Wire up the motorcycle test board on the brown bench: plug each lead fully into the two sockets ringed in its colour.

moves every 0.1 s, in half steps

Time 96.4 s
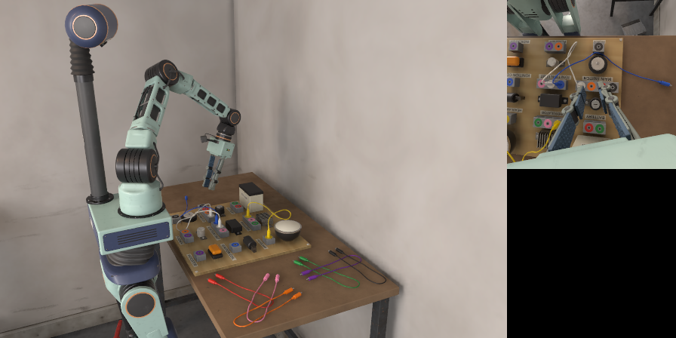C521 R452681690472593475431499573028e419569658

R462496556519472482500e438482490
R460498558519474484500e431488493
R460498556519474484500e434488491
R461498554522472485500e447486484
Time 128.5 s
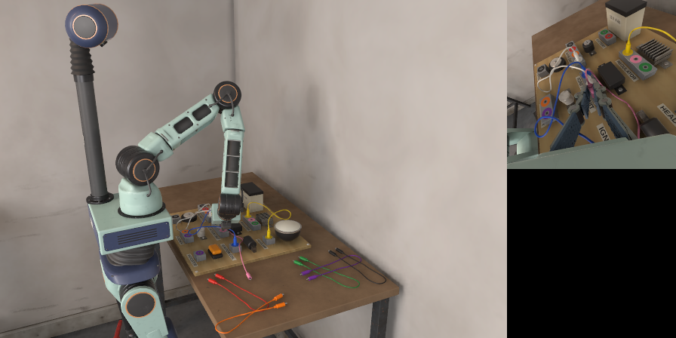C521 R468701639484561577598504517010e476584631

R509500501
R511500500
R511500500
hold
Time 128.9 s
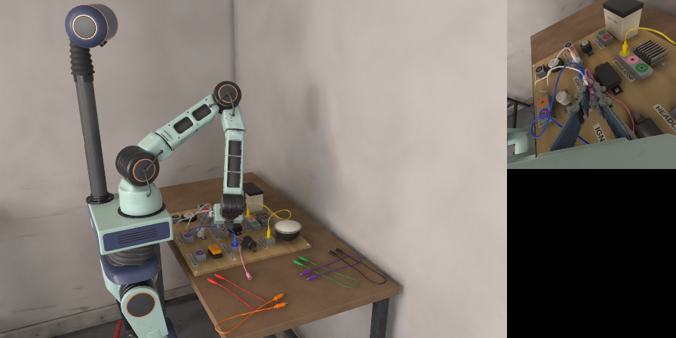C521 R471701639484561577598504517010e476583631

hold
R498500501
R496498500
R496496500
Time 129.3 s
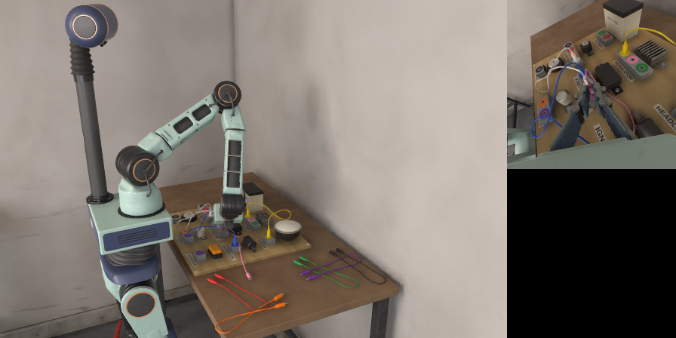C521 R470701639484561577598504517010e476583631

R496494500
hold
hold
hold
R500502500501500502500
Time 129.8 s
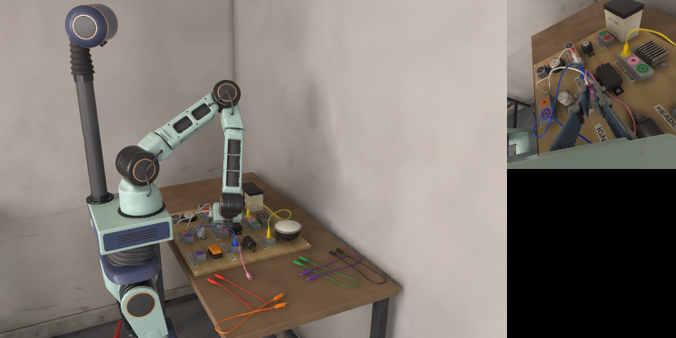C521 R470700639484561577598504517010e476583631

R501504502
R501504502
R500506500
R500508500
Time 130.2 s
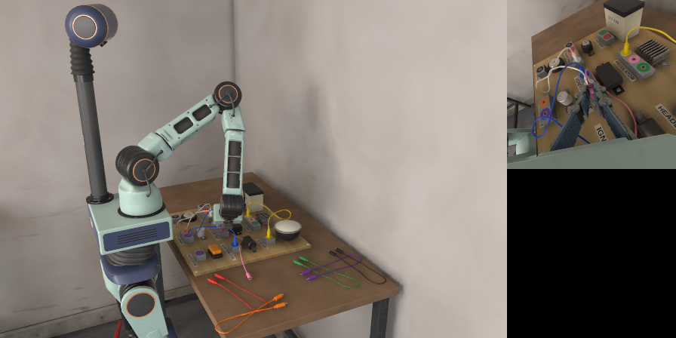C521 R470702640483561577598505517010e476584631

R500510500
R500514500
R500520500
R500524500
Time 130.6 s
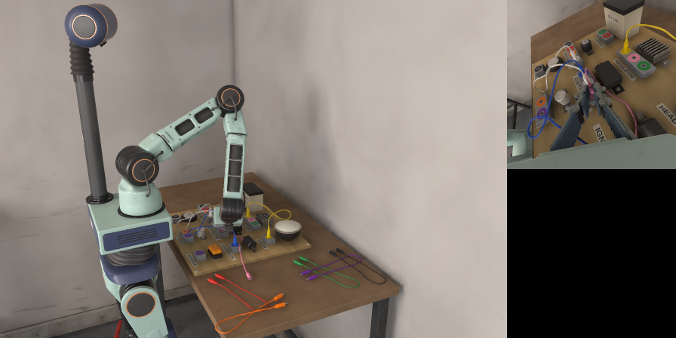C521 R470704640484560579598505517011e479587630

R499522498
R497522497
R497518497494500500500
hold
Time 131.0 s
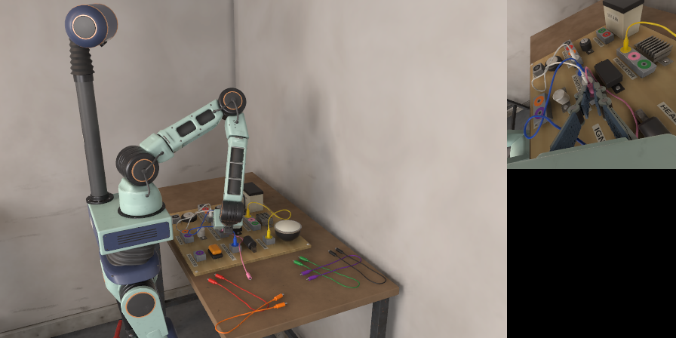C521 R470705640484559579598504517010e480589630

hold
R500504500
R500498500
hold
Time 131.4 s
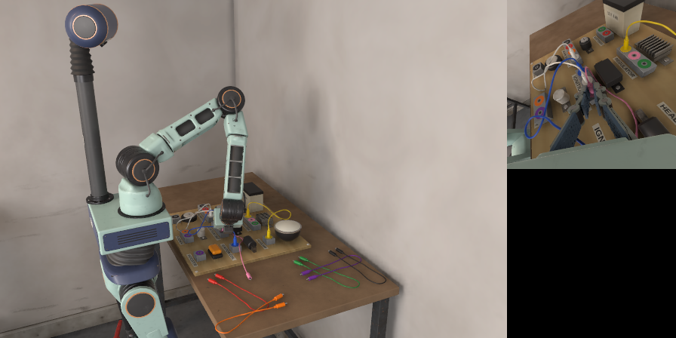C521 R470705640483561578598505517010e479587630

R500498500
hold
hold
R500498500500500500511
hold
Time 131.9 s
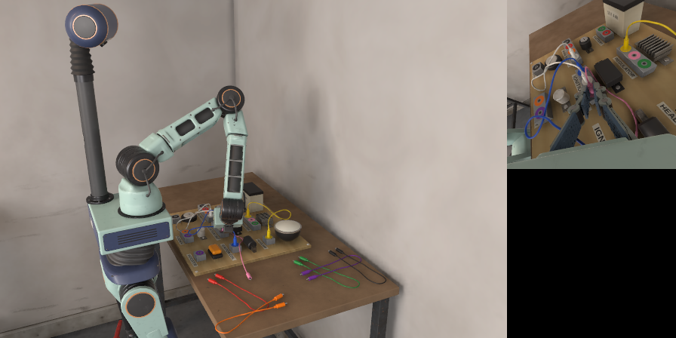C521 R470705640484561577598505517012e479587631

hold
hold
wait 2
R501498497
R502494495e499502498
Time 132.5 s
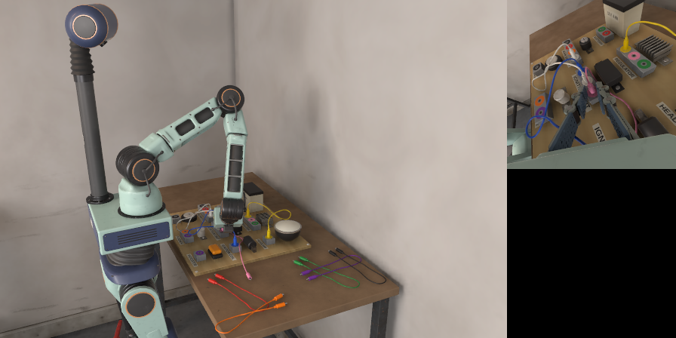C521 R470704639484561577598505517022e478587630

R502476489e492486497
R504452483e481460490
R505432481496500500500e458430491
R504422483487498499500e424404497
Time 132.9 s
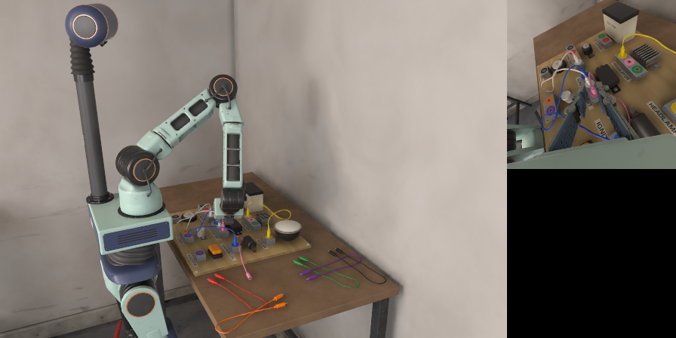C521 R471693636484563576598505517022e474578629

R506428483477498496506e398396503
R510446475469496493500e391408506
R514468464465496492500e402432506
R519484454462496491500e419454508
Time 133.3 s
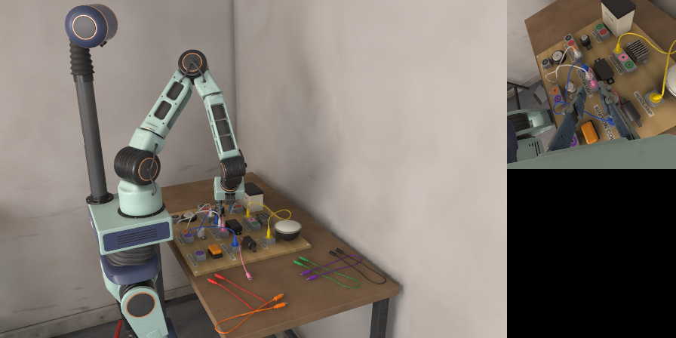C521 R473682629486580558598504518028e451558630

R522494446462494491500
R524496441462494491500
R526498440460496492500
R526498440460496490500
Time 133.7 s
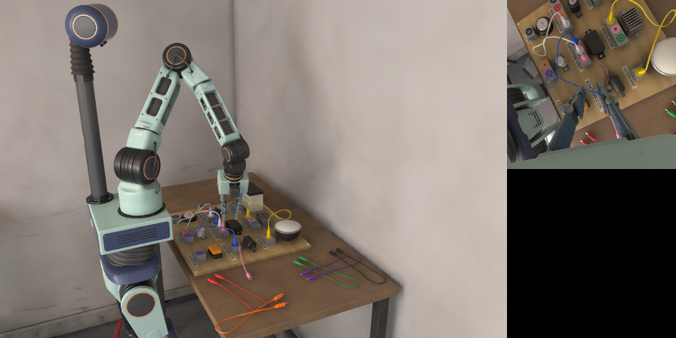C521 R478681617490594533598503520028e439553633

R524498441461496489500e460512539
R524498441461494489500
R522500442461494489500
R524498441461496489500
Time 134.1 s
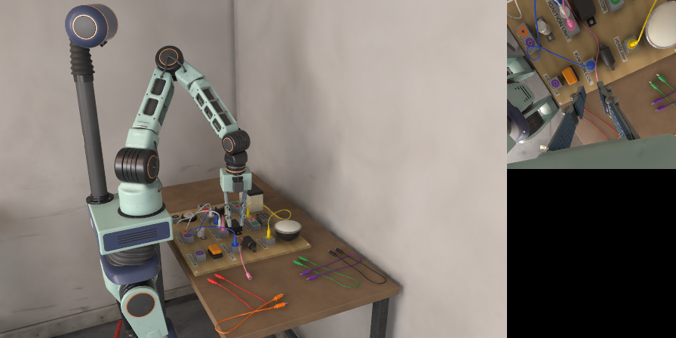C521 R483681604497600505597501523028e431557642

R524498441461496489500
R522502442461494489500
R521510443461494489500
R522524442461496489500
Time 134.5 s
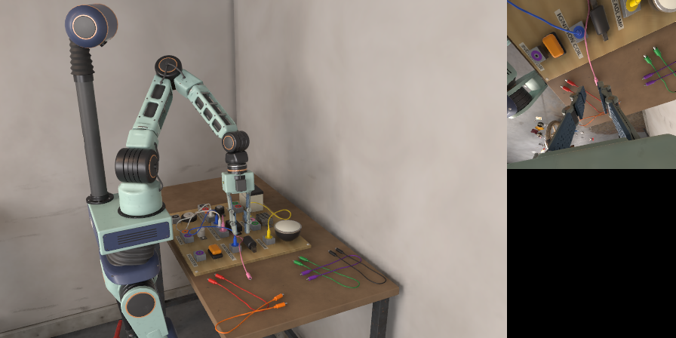C521 R488682591506597476597501526028e427566653

R522542446461496489500
R519560454463496489500
R511570463463494489500
R508572476463494487500
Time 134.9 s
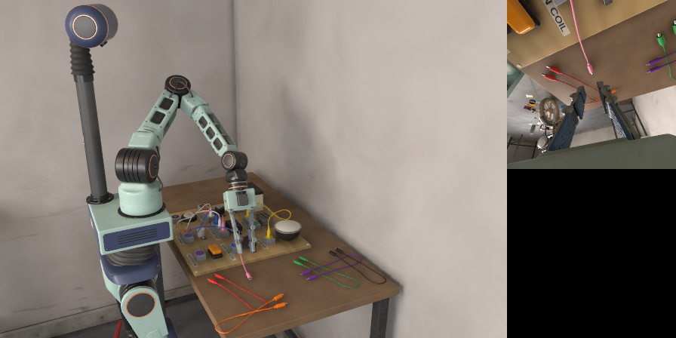C521 R492695581514586450596501529028e430585666

R503566486465494488500
R499554496470496490500
R498542501477496492500
R498526501487498494500
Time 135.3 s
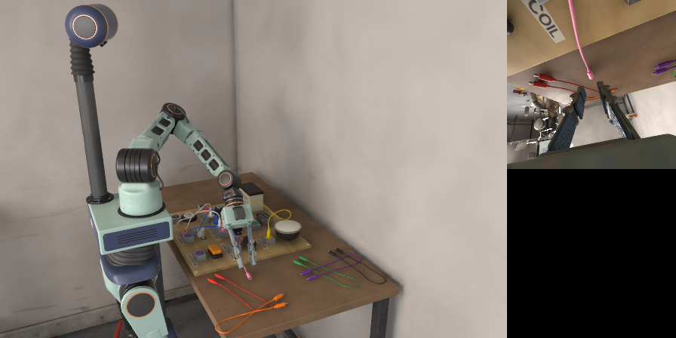C521 R492706581522572434595500532028e421612677

R500514500495500498500
hold
hold
R498500501
